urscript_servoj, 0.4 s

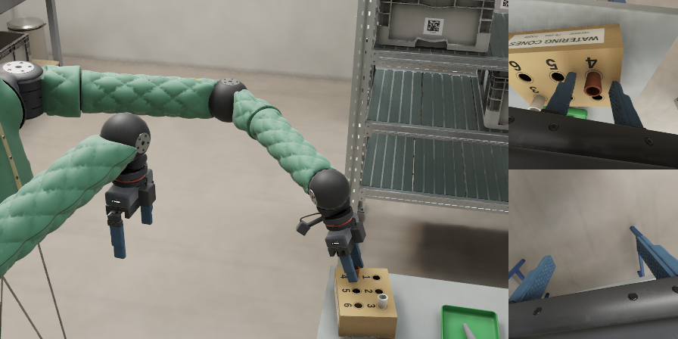R joints 96 54 -78 125 -77 102 -107, 608 -205 279, 0 0 -100, 0 100 0, 110. L joints 85 26 -88 76 70 -75 48, 1002 83 77, 35 -2 -94, 7 100 0, 46. Torso joints 634. Camera 1156 -1244 1058, -25 84 -48, 96 29 1
servoj([1.6829, 0.9384, -1.3546, 2.1763, -1.3464, 1.7812, -1.8731]) # right
rq_move(0) # right
servoj([1.4847, 0.4573, -1.5285, 1.3326, 1.2248, -1.3085, 0.8432]) # left
rq_move(149) # left
set_torso([0.634])

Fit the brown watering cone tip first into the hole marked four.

servoj([1.6807, 0.9394, -1.3558, 2.1784, -1.3491, 1.7791, -1.8728]) # right
servoj([1.5210, 0.4634, -1.5249, 1.3469, 1.2518, -1.3367, 0.8437]) # left
set_torso([0.636])
